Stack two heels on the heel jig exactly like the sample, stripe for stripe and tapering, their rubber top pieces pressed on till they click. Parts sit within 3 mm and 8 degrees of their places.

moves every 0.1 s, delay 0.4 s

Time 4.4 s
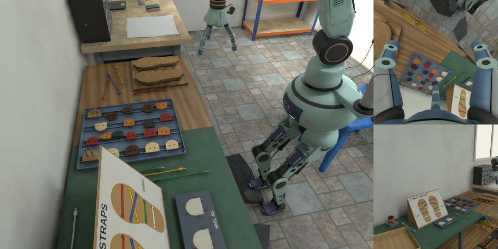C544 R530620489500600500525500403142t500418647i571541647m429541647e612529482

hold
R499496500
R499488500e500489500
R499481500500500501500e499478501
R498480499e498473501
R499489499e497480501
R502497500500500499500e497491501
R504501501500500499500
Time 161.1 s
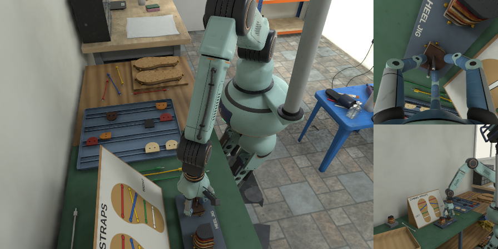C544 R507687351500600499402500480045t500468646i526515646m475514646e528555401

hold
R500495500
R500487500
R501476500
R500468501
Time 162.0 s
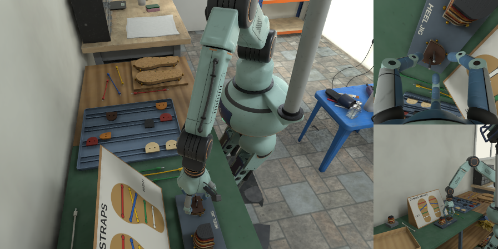C544 R507676352500600499402500481057t500463646i531518646m469519646e530549405

R475493541500527500500
R474498544501529500500
R474500545501530499500
R473500545501531500500
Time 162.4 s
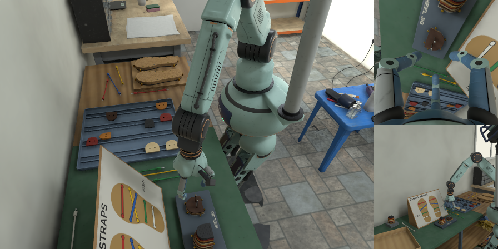C544 R502667360500600499400500501066t500459646i535520646m464520646e529541414

R473500546501531500500
R473500546501531500500
R473500546501531500500
R473500545501530500500
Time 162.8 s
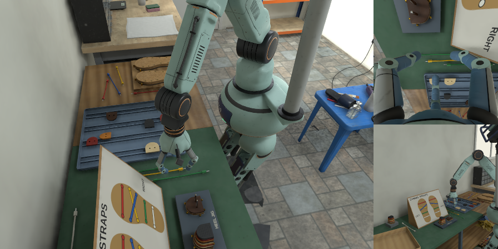C544 R490667380500600499410501544067t500458646i536521646m464520646e524537425

R473502545501530500500
R474505543501529501500
R477513538501526501500
R482523531501521500500
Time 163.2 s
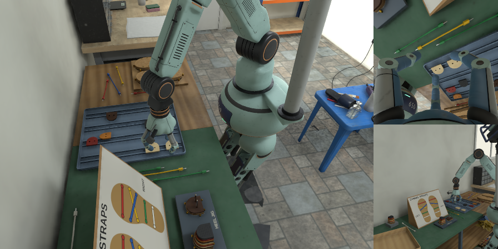C544 R478667400501600499440501580067t500458646i536521646m464520646e519535435

R488530519500513500500
R494530509500506501500
R498524504501503501500
R500515501
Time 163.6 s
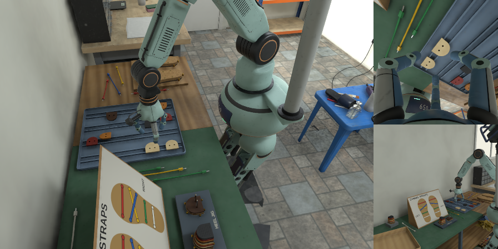C544 R468674417501600500477501597067t500458646i536521646m464520646e511538441

R500508500
hold
hold
hold
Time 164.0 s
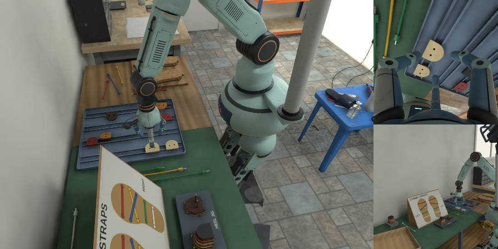C544 R467683419500600500481500598067t500458646i536521646m464520646e505544439

hold
R500506500
R500512500
R500518499
R500521499
R500519500
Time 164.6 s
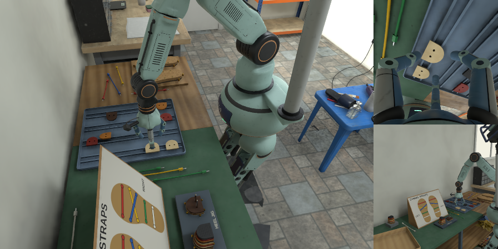C544 R467684419500600500481500598067t500458646i536521646m464520646e504545439

R500513500
R500506500
hold
R500500500
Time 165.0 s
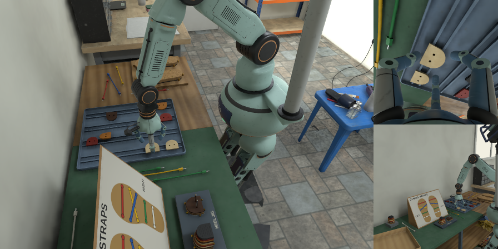C544 R467691418500600500481500598067t500458646i536521646m464520646e500551436

Rt500504500i496498500m504498500
hold
Rt500504500i496498500m504498500
Rt500504500i496498500m504498500
Rt500504500i496498500m504498500
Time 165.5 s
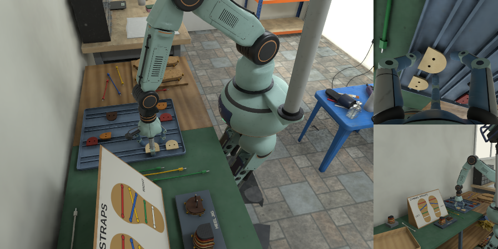C544 R467694418500600500481500598066t500459646i535520646m465520646e499552436

Rt500504500i496498500m504498500
Rt500504500i496498500m504498500
Rt500504500i496498500m504498500
Rt500502499i496497499m504498499
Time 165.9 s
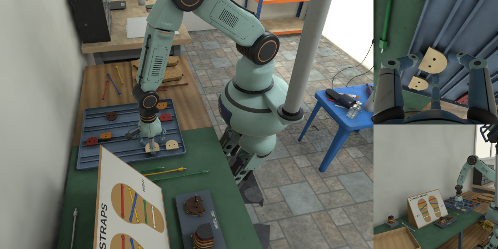C544 R467694418500600500481500598056t500464646i531518646m469518646e499552436

Rt500510497i487492495m513492495
Rt500517494i478487490m522487490
Rt500519493i476486489m524486489
Rt500519493
hold
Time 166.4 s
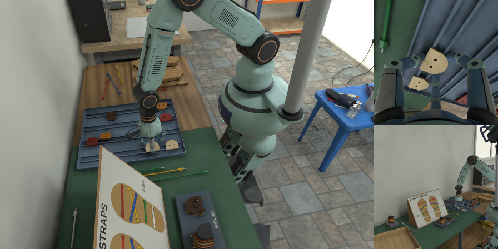C544 R467694418500600500481500598049t500467646i528516646m472516646e499552436

hold
R500495500
R500489500
R500481500
R501474500
R502464498500499500500
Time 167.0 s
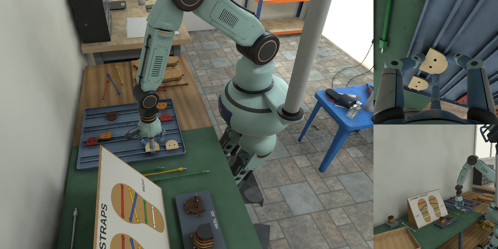C544 R467693418500600500481500598047t500468646i527516646m473515646e500551436

R503458496500496499500
R507460488500491499500
R513467478500485500500
R520479467500479500500
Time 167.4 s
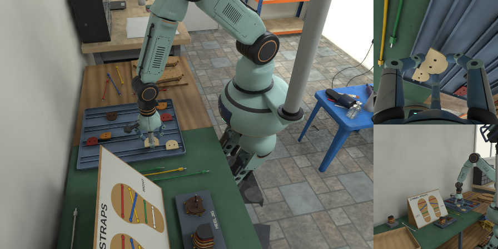C544 R467679418500600500479500598047t500468646i527516646m473515646e506543439

R524489460500474499500
R525497458500471499500
R526499455499470500500
R526500456499471500500
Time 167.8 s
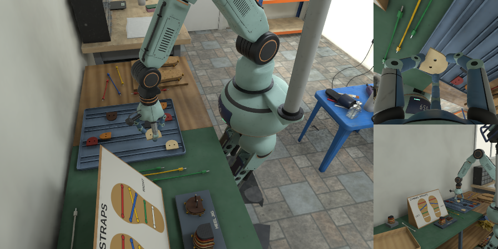C544 R473667409499600500459500591047t500468646i527516646m473515646e516535439

R527500457499471499500
R527500456499470499500
R527500455499470500500
R527501456499470500500
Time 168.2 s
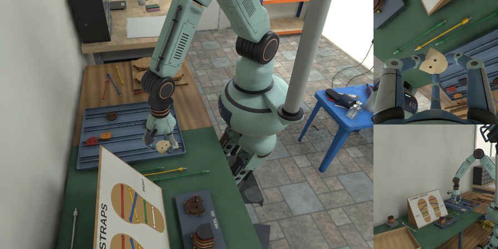C544 R484667390500600500424500565047t500468646i527516646m473515646e522535430

R527501456499470500500
R525502457499472500500
R524504460500474500500i478486490m522487490
R520511468500478499500
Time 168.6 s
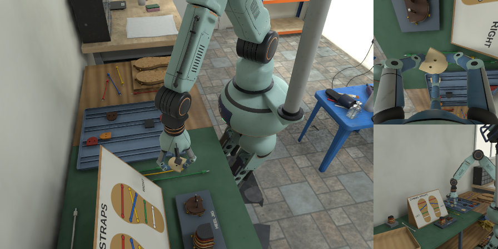C544 R497667369500600500402500520047t500468646i527516646m473515646e527538420

R513517478499485499500
R506516489499493500500
R502512496
R500507500
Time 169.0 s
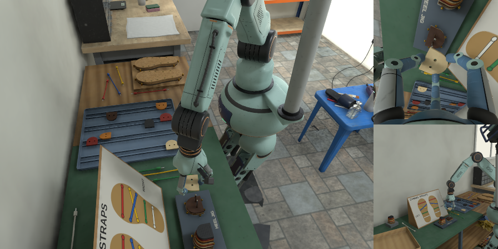C544 R507670353501600500401501484047t500468646i527516646m473515646e531544410

R499502500499500500500
R500500500
hold
hold
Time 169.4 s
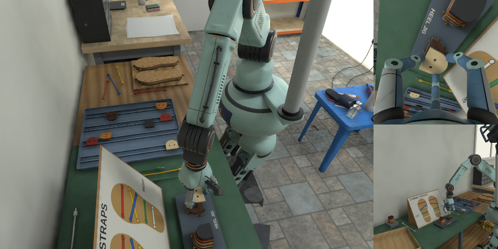C544 R508675351500600500402500480047t500468646i527516646m473515646e531547406

hold
R500505500
R499509500500501499500
R499509500
R500507500500500500500
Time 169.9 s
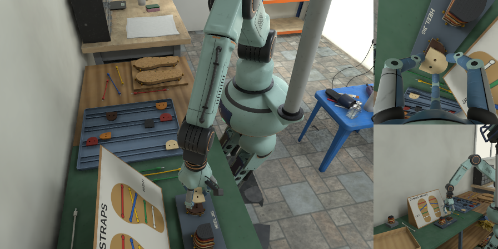C544 R508675351500600499402500480047t500468646i527516646m473515646e531547406

R500508500
R500509500
R500511500
R500512500
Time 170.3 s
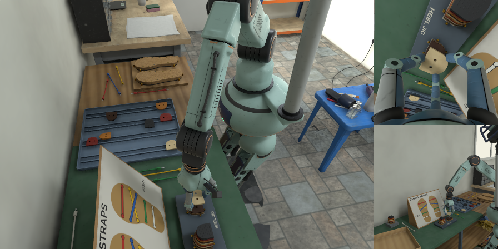C544 R508678351501600499402501481047t500468646i527516646m473515646e529550405

R500515500
R500516500
R500513500
R500508500t500515495i483489493m517490493
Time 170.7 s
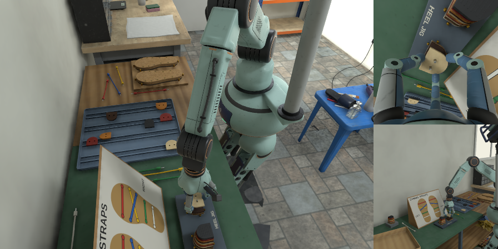C544 R508683351501600499402501481047t500468646i527516646m473515646e529552403

Rt500505498i494496498m506496498
Rt500499500i501500500m499500500
Rt500497500i503502500m497502500
Rt500496500i504502500m496502500
